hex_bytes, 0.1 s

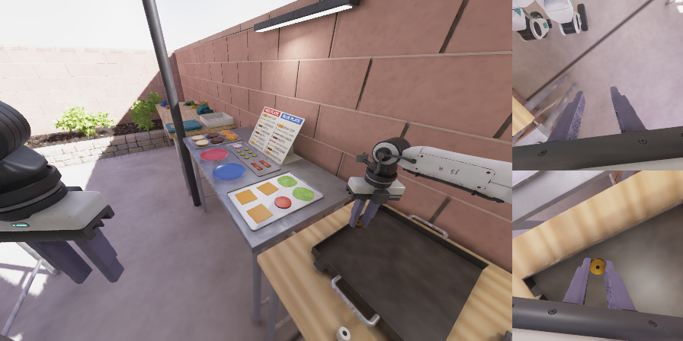R 335 439 387, 1 100 1, 100 -1 -6, 25. L -278 311 162, 0 100 0, -100 0 -3, 47. Base. Camera 1376, 0 52 85, 100 0 0

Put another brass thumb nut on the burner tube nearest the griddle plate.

6FC8E77EA7FB80285FFFF800800800800800800A2F800800800
